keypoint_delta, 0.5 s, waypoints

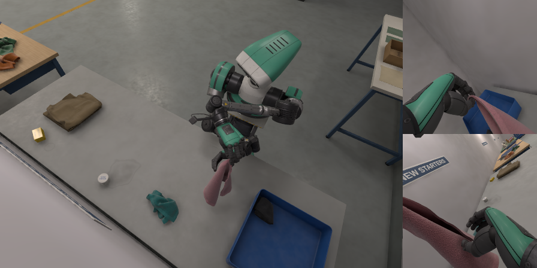R 132 885 408, -41 17 -90, -91 1 41, 32, tips 15 23 124, 21 70 125, 4 71 125, -13 71 122, -27 73 110. L 146 691 362, 23 85 -48, -37 53 76, 0, tips 15 -42 123, 21 -58 126, 4 -55 124, -12 -52 122, -27 -54 109. Base. Camera 1161, 4 82 57, 100 -5 0

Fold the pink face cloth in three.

R490500485496500501504500498t500499500i500500500m500499500r500499500l500500500 L500500500t502488495i499509497m500501500r500500500l500500500 B500500500
